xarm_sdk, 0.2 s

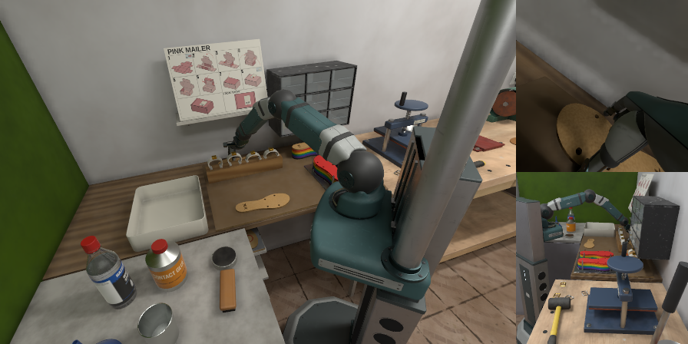R 700 -376 922, 14 13 -98, 69 -73 0, 70, tips 15 -11 123, 15 104 124, 6 44 74. Base. Camera 62 598 1581, 38 -75 -54, -91 -41 -6
arm.set_servo_cartesian([700.2, -376.5, 922.4, -179.8, -11.1, 43.3])
arm.set_gripper_position(619)
arm.move_thumb(14.9, -11.1, 123.4)
arm.move_index(15.3, 104.0, 124.3)
arm.move_middle(6.4, 43.6, 74.1)
base.move(0.0, 0.0, 0.0)

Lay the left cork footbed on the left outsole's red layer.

arm.set_servo_cartesian([699.7, -376.4, 920.5, -180.0, -11.1, 43.3])
arm.set_gripper_position(462)
arm.move_thumb(15.0, 1.0, 124.4)
arm.move_index(15.3, 92.0, 125.3)
arm.move_middle(6.4, 44.2, 73.4)
